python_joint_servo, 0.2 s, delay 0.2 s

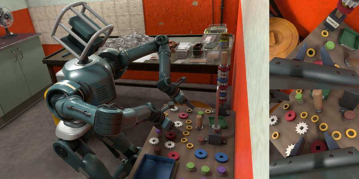R joints 101 27 -119 117 -134 37 67, 447 21 37, 42 51 -75, 76 -65 -1, 62. L joints 105 41 -124 121 -133 81 121, 491 230 47, 59 33 -74, 50 -87 1, 43. Torso joints 267. Base. Camera 675 -863 741, -38 80 -46, 92 37 -12
right.servo_j([1.757, 0.468, -2.080, 2.041, -2.339, 0.651, 1.166])
right.gripper.move(0.062)
left.servo_j([1.838, 0.710, -2.173, 2.112, -2.326, 1.410, 2.108])
left.gripper.move(0.043)
torso.move(0.267)
base.move(0.000, 0.000, 0.000)

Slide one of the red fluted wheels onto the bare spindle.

right.servo_j([1.723, 0.524, -2.031, 2.149, -2.431, 0.828, 1.319])
